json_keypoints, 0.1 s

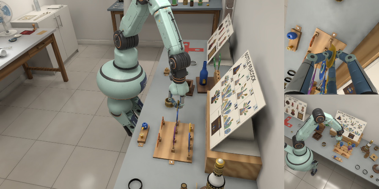R 326 -328 924, 0 0 -100, 100 -1 0, 0, tips 0 -8 146, 5 5 146, -6 5 146. Base. Camera 400 -1211 1650, -23 77 -59, 97 23 -8
{"arm": {"points": [326.7, -328.4, 1043.6, 316.5, -328.2, 923.6, 336.5, -328.4, 923.6], "thumb": [0.0, -8.1, 146.4], "index": [4.8, 5.1, 145.6], "middle": [-5.8, 4.7, 145.8]}, "base": [0.0, 0.0, 0.000]}

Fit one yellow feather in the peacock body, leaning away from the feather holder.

{"arm": {"points": [326.7, -328.3, 1066.6, 305.6, -328.1, 946.6, 347.4, -328.5, 946.6], "thumb": [0.0, 14.2, 132.0], "index": [-18.3, -10.8, 126.2], "middle": [17.6, -10.3, 126.4]}}
